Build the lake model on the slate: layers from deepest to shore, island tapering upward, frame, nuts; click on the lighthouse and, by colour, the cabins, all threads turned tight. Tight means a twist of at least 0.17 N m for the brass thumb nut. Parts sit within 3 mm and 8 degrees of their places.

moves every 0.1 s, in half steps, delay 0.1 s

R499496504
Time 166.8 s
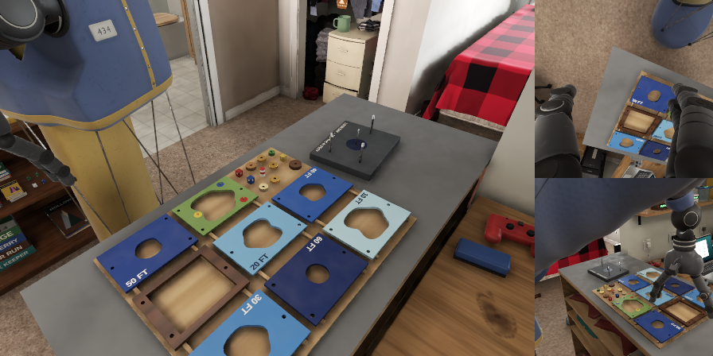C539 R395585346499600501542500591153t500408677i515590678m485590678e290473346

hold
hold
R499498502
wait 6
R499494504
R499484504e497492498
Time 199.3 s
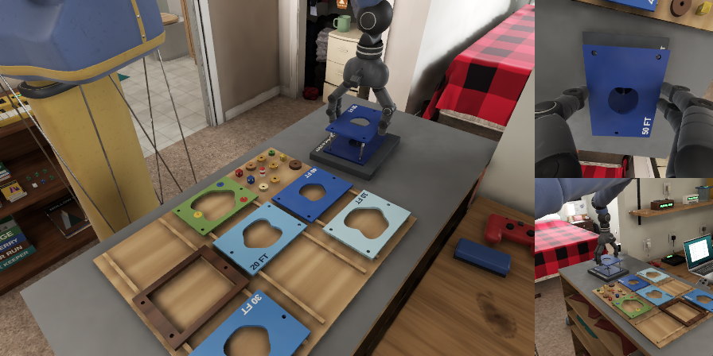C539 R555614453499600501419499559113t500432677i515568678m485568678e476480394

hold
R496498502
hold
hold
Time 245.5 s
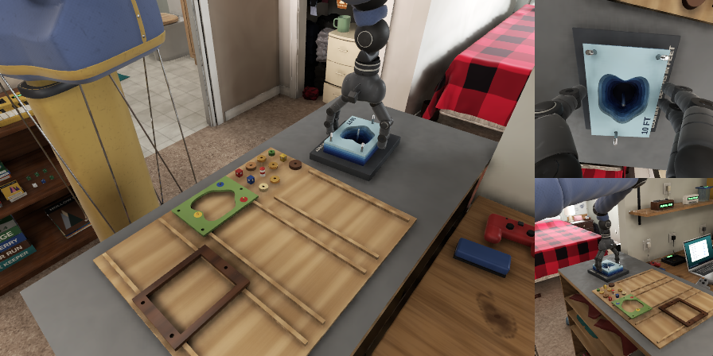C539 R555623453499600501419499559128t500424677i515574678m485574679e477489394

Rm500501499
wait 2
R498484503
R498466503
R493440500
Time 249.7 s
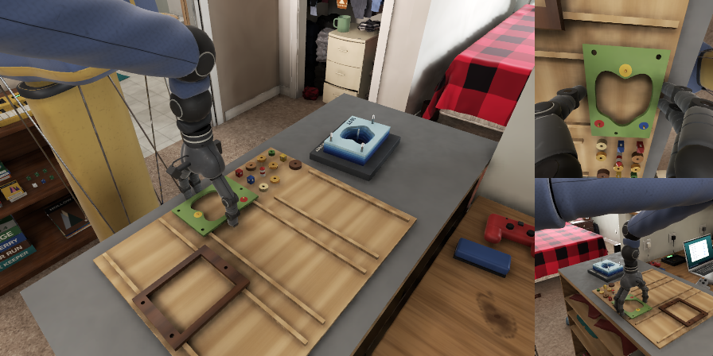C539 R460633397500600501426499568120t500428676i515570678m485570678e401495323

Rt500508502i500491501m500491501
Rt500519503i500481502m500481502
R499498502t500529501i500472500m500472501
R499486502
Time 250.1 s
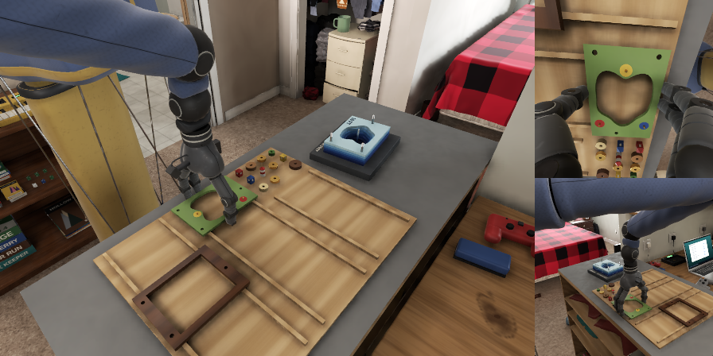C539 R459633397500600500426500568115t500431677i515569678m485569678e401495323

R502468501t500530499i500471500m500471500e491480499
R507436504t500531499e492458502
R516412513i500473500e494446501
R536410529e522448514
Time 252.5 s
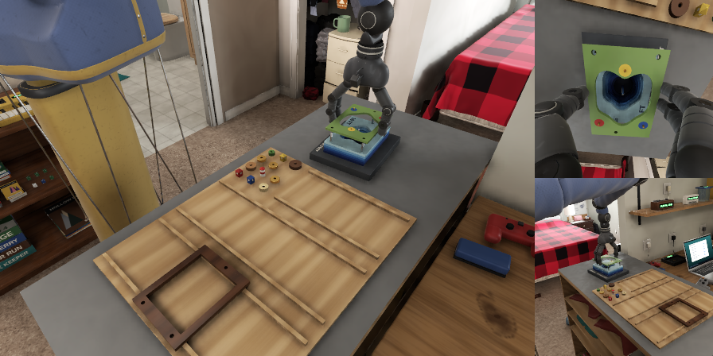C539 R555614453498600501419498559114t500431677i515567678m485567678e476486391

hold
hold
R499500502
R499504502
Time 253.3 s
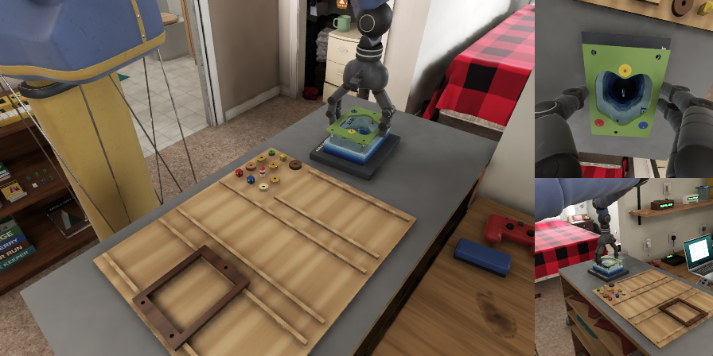C539 R555615453499600501419499559114t500431677i515567678m485567678e476487391

R498504503
R499504502e504504508
hold
hold
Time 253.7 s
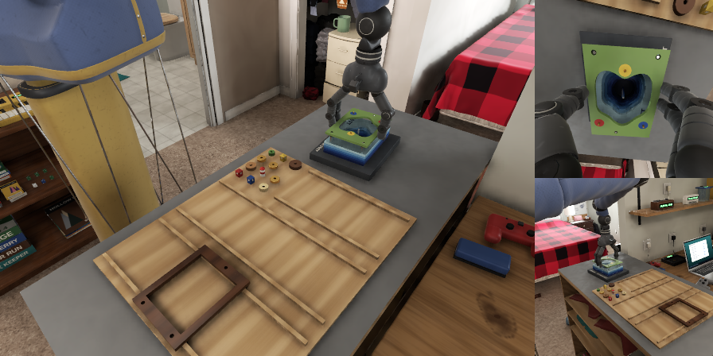C539 R555617453499600501419499559114t500431677i515567678m485567678e476488392

hold
R498506503
R498516503
R499520502
R499518502t500524500i500480501m500480501
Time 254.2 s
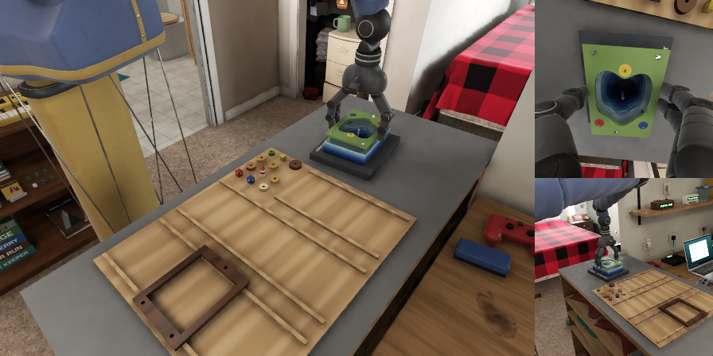C539 R555619453499600501419499559114t500431677i515567678m485567678e476489392

R499510502t500508501i500493501m500493501
Rt500499500i500501500m500501500
Rt500498500i500502500m500502500
Rt500497500i500503500m500503500
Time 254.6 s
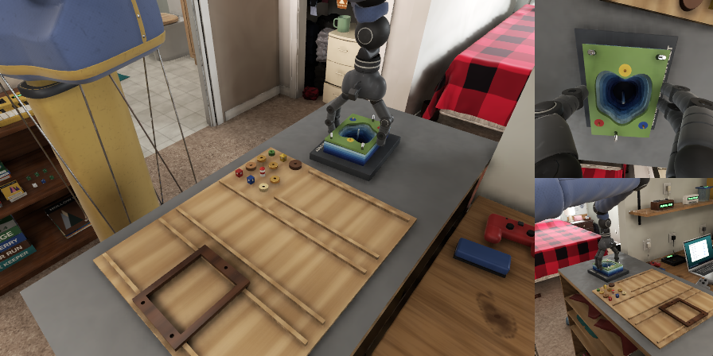C539 R555622453499600501419499559116t500429677i515568678m485568678e476491392

Rt500497500i500504500m500504500
Rt500495500i500505500m500505500
Rt500497500
hold
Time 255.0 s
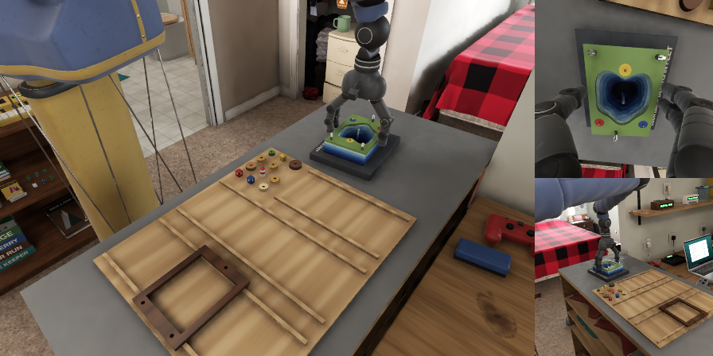C539 R555622453499600501419499559125t500425677i515572678m485572678e476491392

hold
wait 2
R498482503
R498464503498502499500t500506500i500496500m500496500
R488442500498508499500t500513500i500489500m500489500
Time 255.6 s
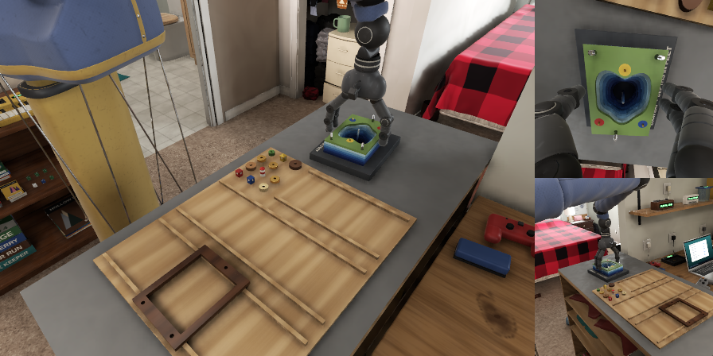C539 R555619453499600501419499559128t500424677i515574678m485574678e476489391

R474432495500518500500i500489500m500488500
R452448485500536500500t500508500i500489500m500488500e472476455
R432474477500554500500i500488500m500488500
R419490471502564501500t500504500i500488500m500488500e460510433
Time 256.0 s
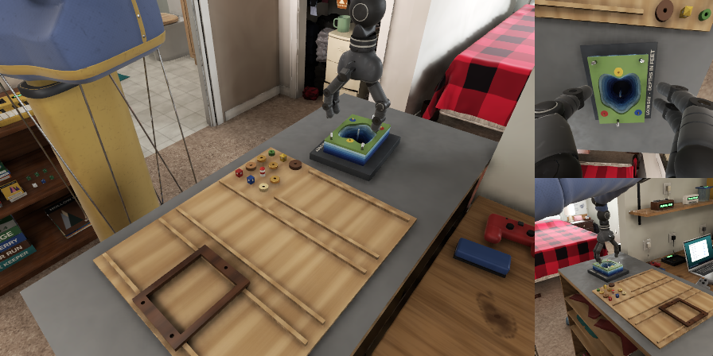C539 R547608450501600500433501575102t500436677i515561678m485560678e469483381

R415496468501566503500t500506500i500488500m500488500e458492439
R416498471501566503500t500508499i500488494m500488493e458490444
R412500473501568503500t500509500i500488489m500488488e456510440
R412512471501566503500t500509500i500487484m500488484e452524435
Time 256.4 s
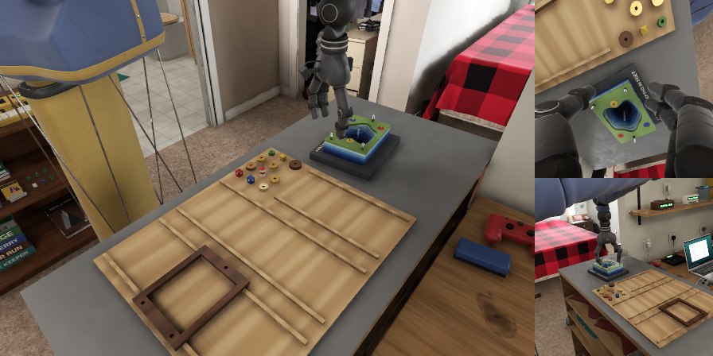C539 R531607444501600500472500596082t500442677i515547677m485546676e462482370

R419528471501562503500t500511494i500489488m500489489
R439554479501548503500t500512489i500491493m500492494
R460572488499532502500t500512485i500498498m500498498
R481562497499516502500t500512487i500497499m500497499
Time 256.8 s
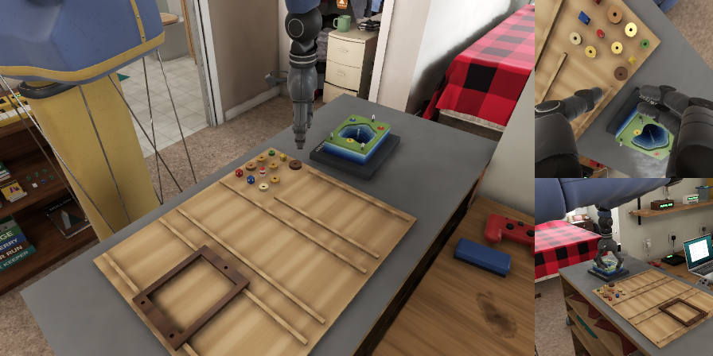C539 R514614438500600500517500599052t500457671i515531661m485531661e453489358

R494538501500506500500t500509493m500498500
R496518502t500501502
Rt500496505i500497499m500497499
Rt500498500i500499500m500500499
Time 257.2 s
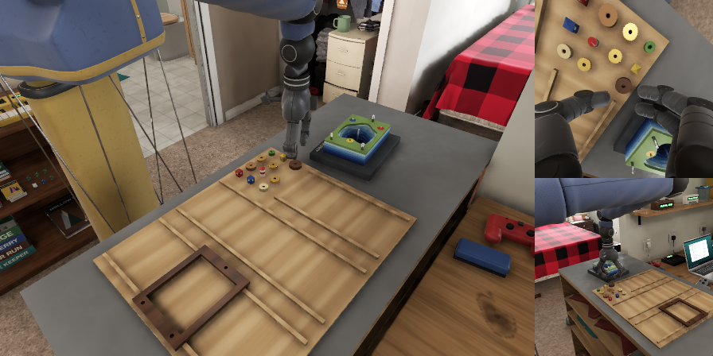C539 R512624437500600500524500597039t500467661i515529660m485528660e452497357

Rt500502496m500501500
Ri500501500
Rt500503498i500501500
R501500503t500504499i500499500m500498500
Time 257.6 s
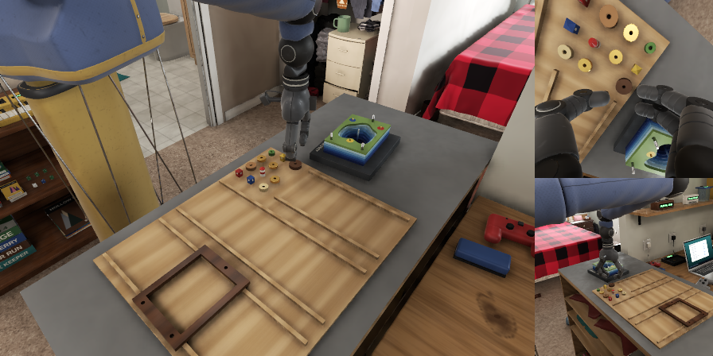C539 R512624437500600500524500597038t500468659i515528660m485529660e452497357

R499508502t500503500m500499500e502504501
R499518502t500502500m500499500e502512501
R499530502i500499500m500499500e501522498
R499538502t500499500i500500501m500500501e503526502
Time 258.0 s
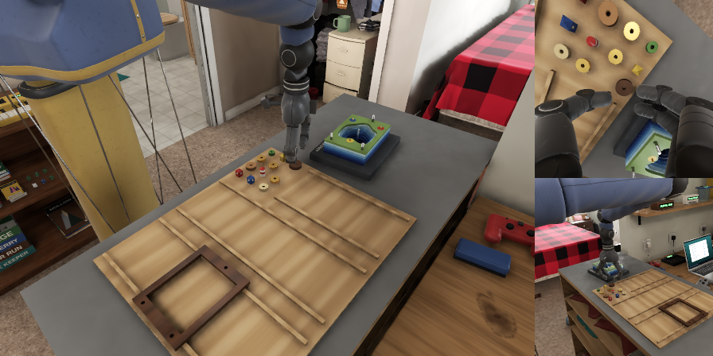C539 R512628437500600500524500597034t500471658i515527660m485528660e453497358

R502530501t500501500i500499500m500499500e503520502
R498526503i500500501
R498518503t500501500i500501500
R498514503t500504500i500496500m500496500
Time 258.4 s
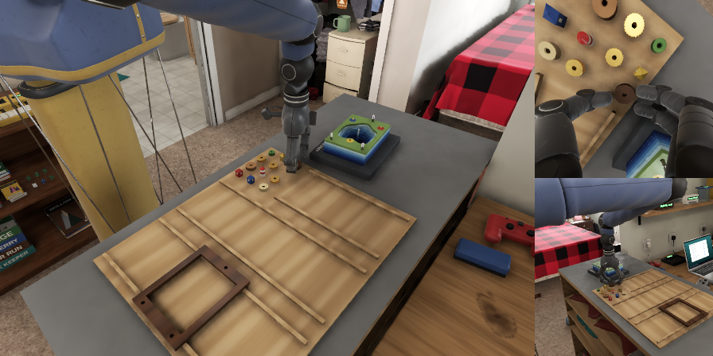C539 R512635437500600500524500597033t500472658i515527660m485527660e454503359

R499506502t500505500i500495500m500495500
Ri500495500m500495500
Rt500503500i500495500m500495500
Rt500498500i500495500m500500499
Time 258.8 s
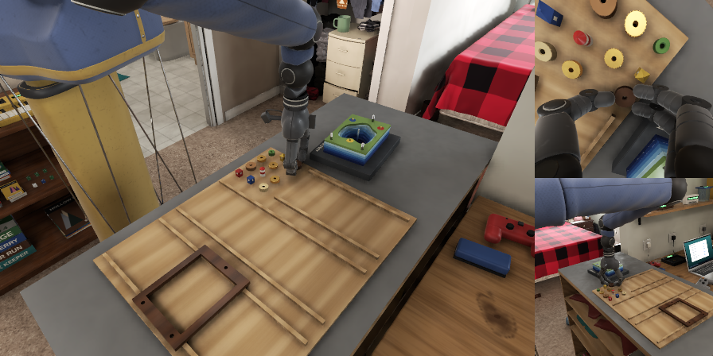C539 R512636436500600500524500597025t500475659i515522660m485523661e454504358

Rt500499499i500499499m500499499
Rt500501499i500499499m500498499
Rt500504498i500498498m500497499
Rt500502499i500499499
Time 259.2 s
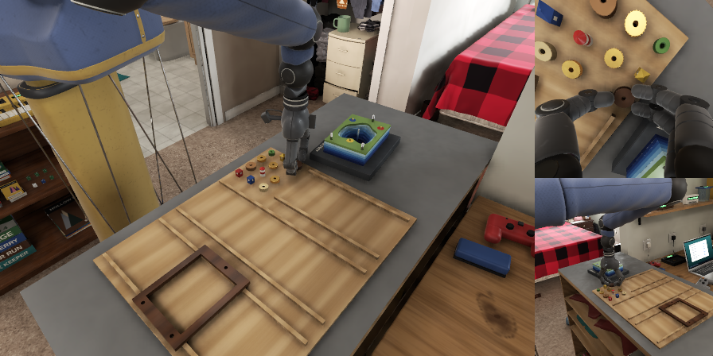C539 R512636436500600500524500597025t500475658i515520660m485523660e454504358

hold
Rt500503500i500498500m500496499
Rt500503499i500498499
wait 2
R499496502
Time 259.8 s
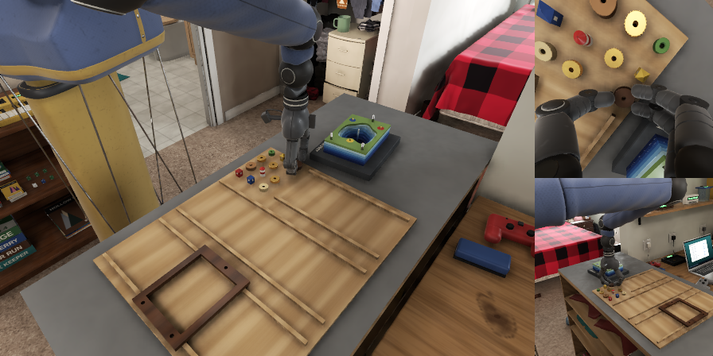C539 R512636436500600500524500597024t500475658i515520660m485523660e454504358

R499486502t500504499
R499472504m500495498
R504446505500498500500
R510424507500492500500
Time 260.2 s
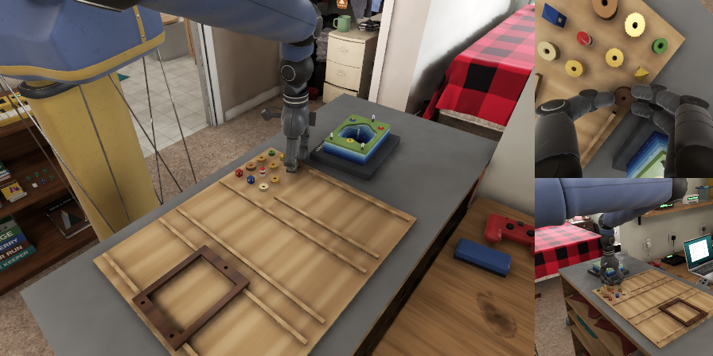C539 R512634437500600500524500597024t500475659i515520660m485523660e453502358

R528416516500478500500t500504498e508442513
R548422525499462502500i500497499
R567448532499448502500t500505498
R581472537500440500500
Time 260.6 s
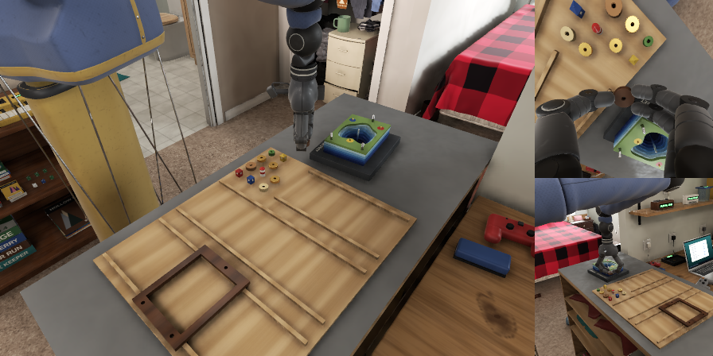C539 R518617439500600500508500600024t500475659i515520660m485522660e456490361

R585490539498436499500
R586496537498436499500e552482574
R586496540498434499500e551484579
R583496538499436497500e547488578
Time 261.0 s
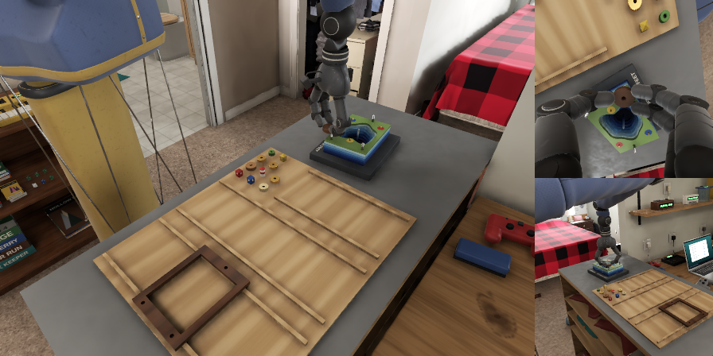C539 R539614448499600500455499589024t500475659i515520660m485522660e469484381

R577504536499440497500e542496575
R567510532499448497500e536502569
R545518522499464497500
R523520513499482497500
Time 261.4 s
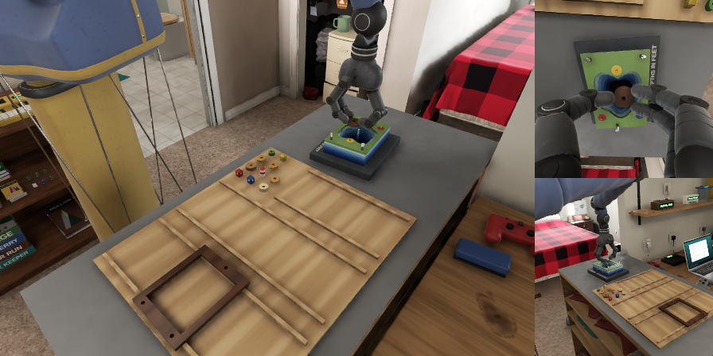C539 R554615454499600500424499565024t500475659i515520660m485522660e476483393

R506512506
hold
hold
R499498502500500500500
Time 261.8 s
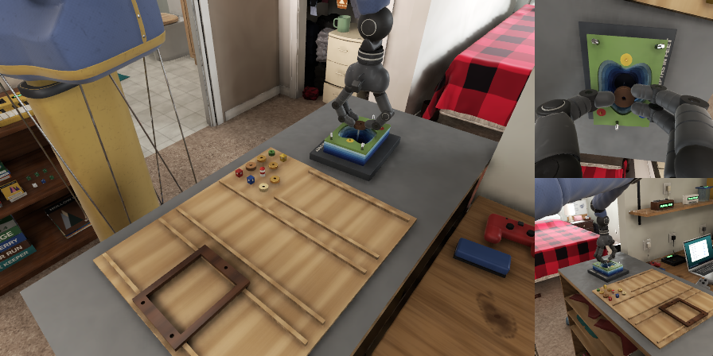C539 R557618455500600500419500559024t500475659i515520660m485522660e478484397

hold
Rm500494497
R496498502
R494500501
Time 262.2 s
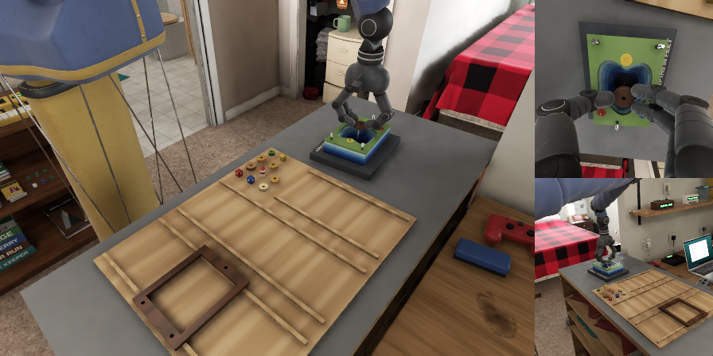C539 R557618455500600500419500559024t500475659i515520660m485522660e478485397

R494504501
R496506502
R498504503
R498502503
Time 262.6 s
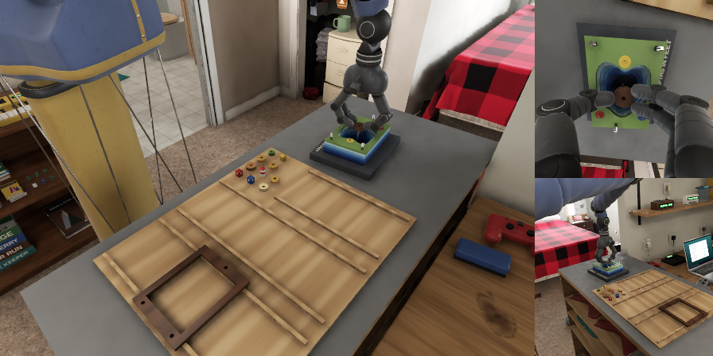C539 R557619455500600500419500559024t500475659i515520660m485522660e478485396

R499504502
R499504502
R498504503
hold
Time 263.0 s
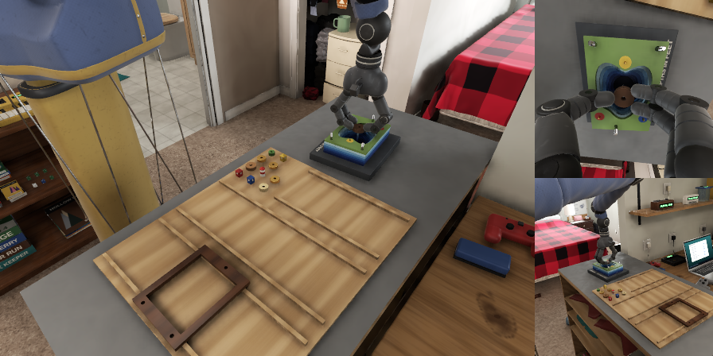C539 R557621455500600500419500559024t500475659i515519660m485522660e478486396

hold
hold
R498504503
R498512503t500505497i500498500
R498514503
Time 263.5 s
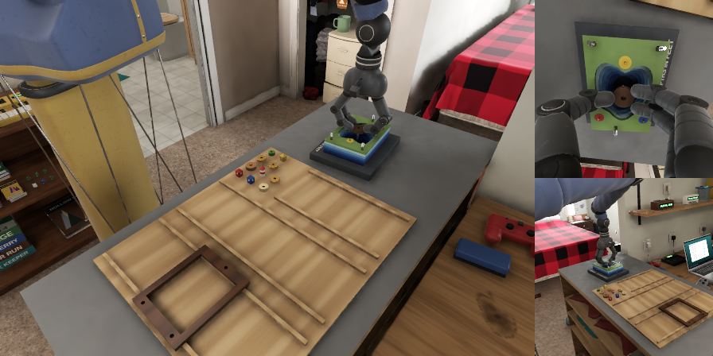C539 R557621455500600500419500559024t500474659i515519660m485522660e478487396

R498512503t500504498i500499500m500496498
R498506503t500501500m500499500
R498502503t500499500i500501500m500501500
Rt500498500i500503500m500502500
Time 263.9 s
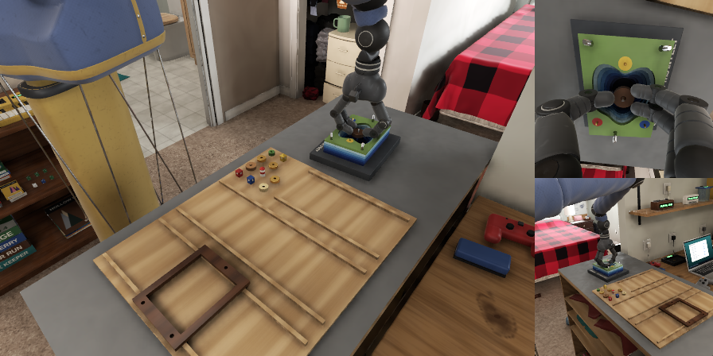C539 R557624455500600500419500559024t500474659i515519660m485522660e478489396

Rt500496500i500504500m500504500
Rt500498500i500505500m500503500
Rt500500499
hold
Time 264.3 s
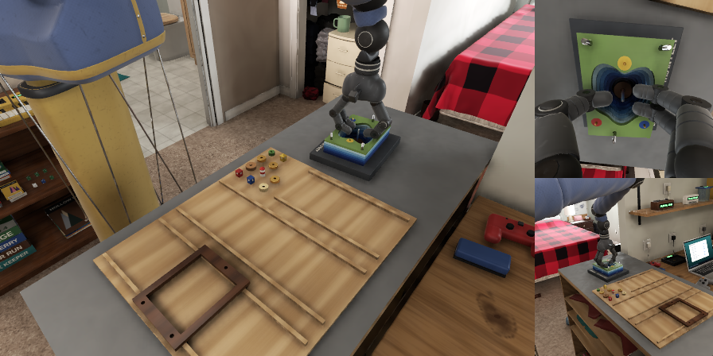C539 R556624455500600500419500559031t500471659i515523660m485525660e478489396

Rt500501500
Rt500501500i500501500
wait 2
R499482502
R498466503
R487450501500498500500
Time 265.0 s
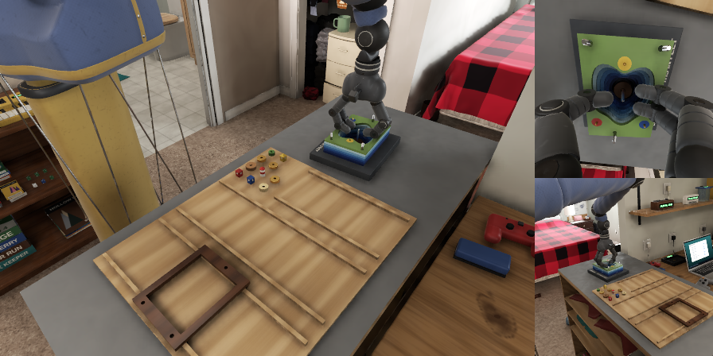C539 R556622455500600500419500559031t500473658i515526660m485526660e478487396

R470446495500496500500e484462477
R439460487500494500500e472464455
R408484480500490500500e462478437
R388496474500488500500e455484427
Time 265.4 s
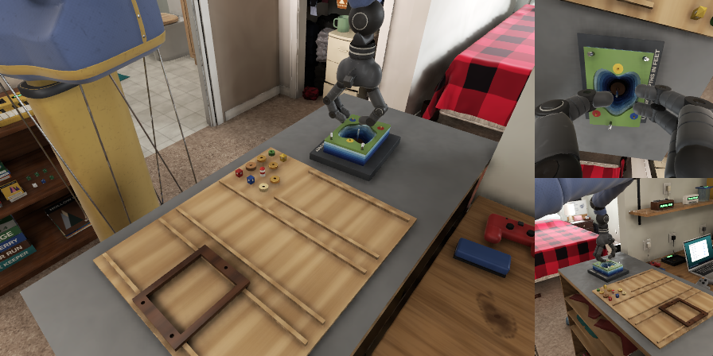C539 R547614453500600500417500556031t500473658i515526660m485526660e471478386

R378498470499488502500e449484424
R374496473501486503500e449488428
R374498473501486503500e446492429
R376500471499486502500e446492433
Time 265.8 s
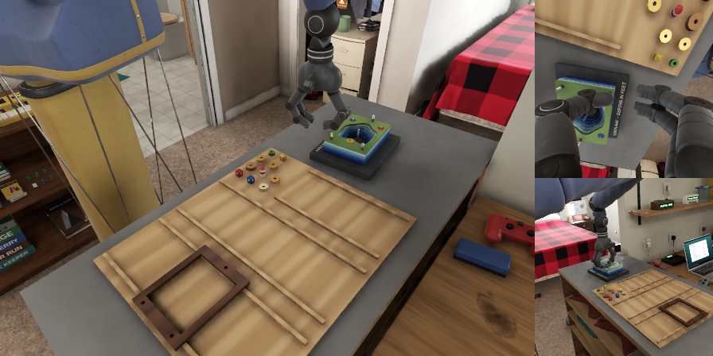C539 R520613446501600500412501547031t500473658i515526660m485526660e459474369

R376502471499486502500e445494438
R379508473501486503500e447504442
R389520475501488503500e453514448
R412546481501492503500e473532465
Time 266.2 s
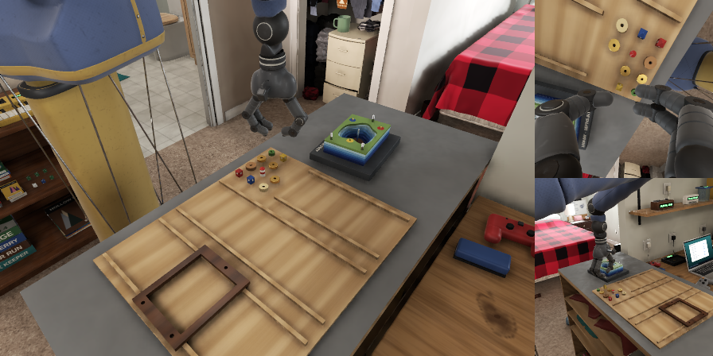C539 R496614440501600500408501539031t500473658i515526660m485526660e450473359

R441564488501494503500
R470558495499496502500
R488538500499498502500
R496516502
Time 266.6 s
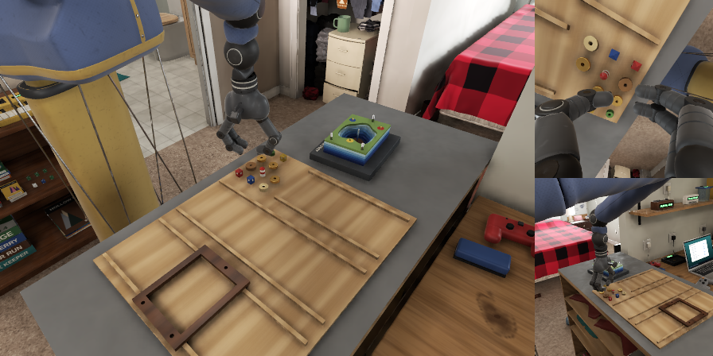C539 R482626437501600500406500534031t500473658i515526660m485526660e446481353

hold
hold
R499498502
R499500502
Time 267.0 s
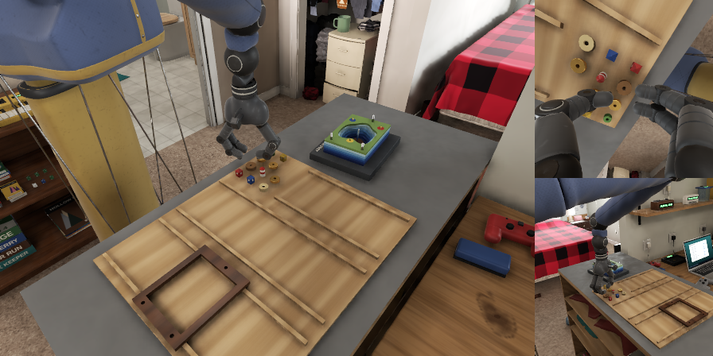C539 R482628437500600500406500534031t500473658i515526660m485526660e447483353

R499506502500494500500t500502499i500498499m500498499
R498516499500486500500t500501500i500499500m500499500
R498524499t500502500i500498500m500498500
R499526502t500503499i500497499m500497499
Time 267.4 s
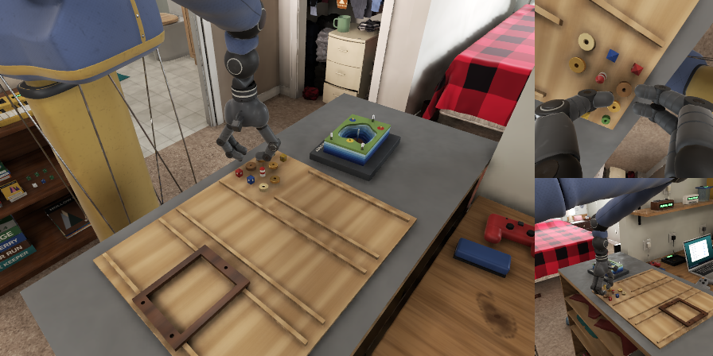C539 R481631436500600500404500528029t500474658i515525660m485525660e447486353

R499524504t500500501i500499500m500499500
R499518504t500503500i500496500m500496500
Rt500504501i500496501m500496501
R499500502i500495500m500495500
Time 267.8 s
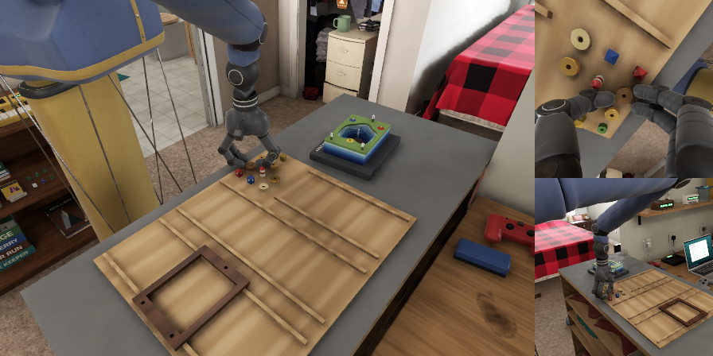C539 R482636436500600500404500528025t500475658i515522660m485522660e448489354

Rt500504500i500495500m500495500
Rt500499500i500499500m500499500
Rt500501499i500499499m500498499
R499498502500498500500t500503498i500497498m500497498
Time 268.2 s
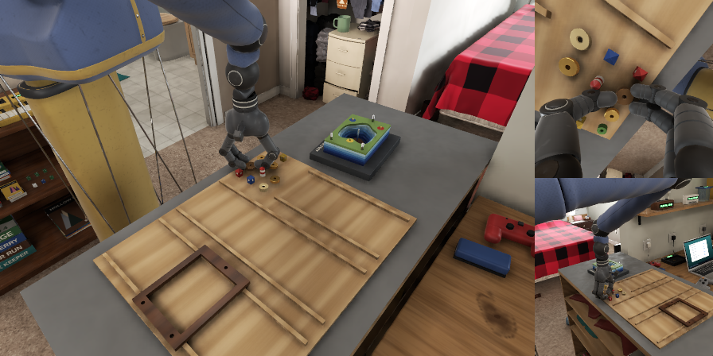C539 R482636436500600500404500528019t500478659i515519661m485519661e448489354

Rt500504498
hold
Rt500505497i500496498m500495498
hold
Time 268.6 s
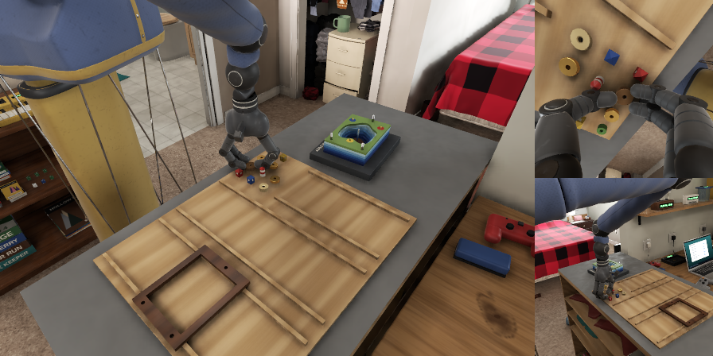C539 R482636436500600501404500527018t500478659i515519660m485519660e448489353

hold
Rt500505498
hold
R501496503
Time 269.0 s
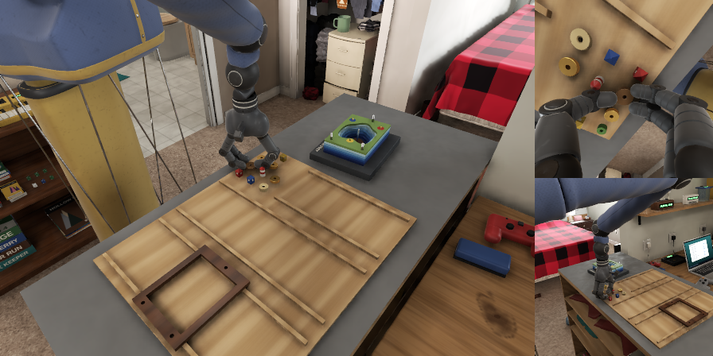C539 R481636436500600501404500527018t500478659i515519660m485519660e448489353

R501486503e499488502
R499470504
R504444505
R513424506500502500500
